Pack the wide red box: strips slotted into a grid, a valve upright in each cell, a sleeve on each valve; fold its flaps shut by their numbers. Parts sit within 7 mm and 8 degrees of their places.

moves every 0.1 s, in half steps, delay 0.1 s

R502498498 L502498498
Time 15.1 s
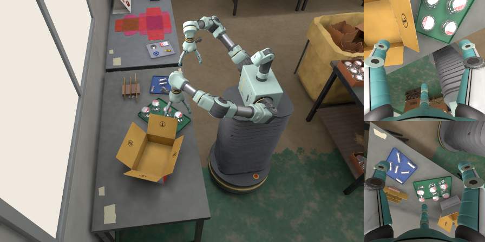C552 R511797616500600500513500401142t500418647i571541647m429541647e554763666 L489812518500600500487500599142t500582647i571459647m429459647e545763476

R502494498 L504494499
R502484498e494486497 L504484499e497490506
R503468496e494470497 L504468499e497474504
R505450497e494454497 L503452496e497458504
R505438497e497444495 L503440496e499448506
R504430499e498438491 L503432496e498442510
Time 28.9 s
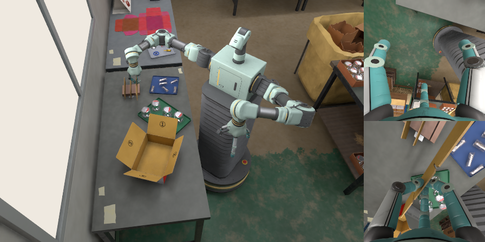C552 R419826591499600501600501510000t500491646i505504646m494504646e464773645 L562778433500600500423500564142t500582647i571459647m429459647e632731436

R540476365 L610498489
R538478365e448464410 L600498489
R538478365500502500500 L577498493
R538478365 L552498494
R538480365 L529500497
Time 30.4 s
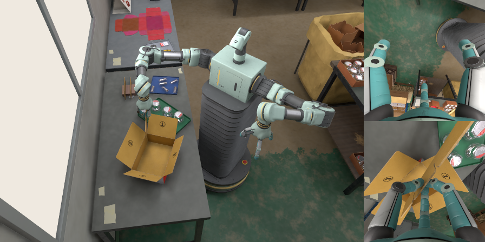C552 R444814505498600500600502506000t500491646i505504646m494504646e445757575 L587778430500600500423500564142t500582647i571459647m429459647e655737440

R537520371500502502500
R536542377
R532562386
R529586406498502502500
R522602427 L499496504
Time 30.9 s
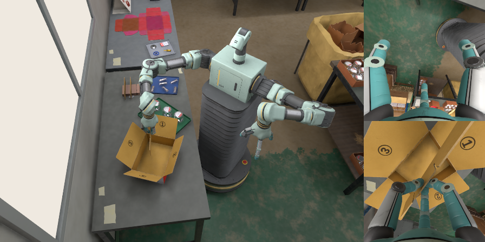C552 R452820477497600501600503505000t500491646i505504646m494504646e453760548 L587778430500600500423500564142t500582647i571459647m429459647e655737440

R515606454
R507596475
R504574491
R500550498
hold
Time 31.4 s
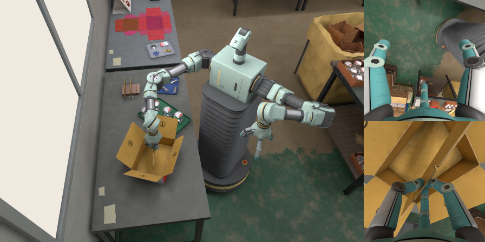C552 R455840466497600500600503504000t500491646i505504646m494504646e458774537 L587778430500600500423500564142t500582647i571459647m429459647e655737440

R502508502
hold
hold
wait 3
R499498506 L501496506
R497498507 L501494506
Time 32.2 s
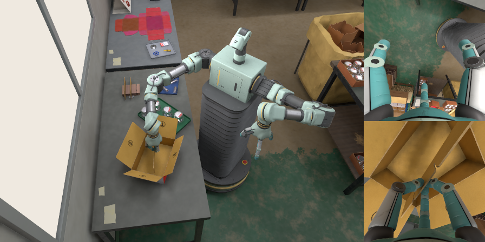C552 R455844466497600500600503504000t500491646i505504646m494504646e459776536 L587778430500600500423500564142t500582647i571459647m429459647e655737440

hold
L499494506
hold
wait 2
R499508504502500500500
R498520502
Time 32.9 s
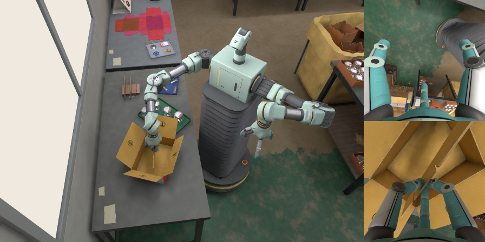C552 R454844466497600500600503504000t500491646i505504646m494504646e458776537 L587777431500600500423500564142t500582647i571459647m429459647e654737441

R498542502502504500500
R498556502500508500500
R499560504500516500500
R499550504498524500500
R499542504498528500500
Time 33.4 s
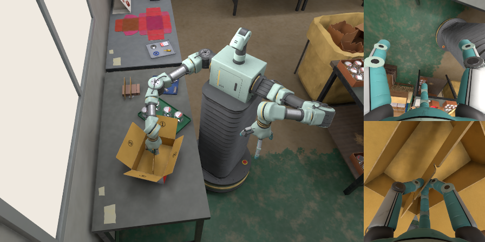C552 R454853466497600501600503500000t500491646i505504646m494504646e460781535 L587777431500600500423500564142t500582647i571459647m429459647e654737440

R501536504498530500500
R501538504500530500500
R501542504500528502500
R501544504500520502500
R499540504
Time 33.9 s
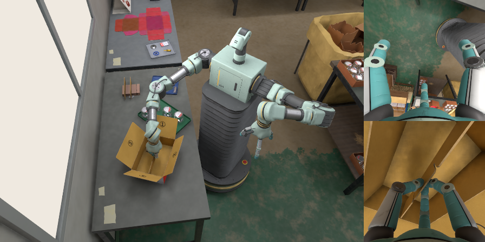C552 R454862466497600502598503479000t500491646i505504646m494504646e461788534 L587777431500600500423500564142t500582647i571459647m429459647e654737440

R500532502
R500522502
R501514504
hold
R501500504
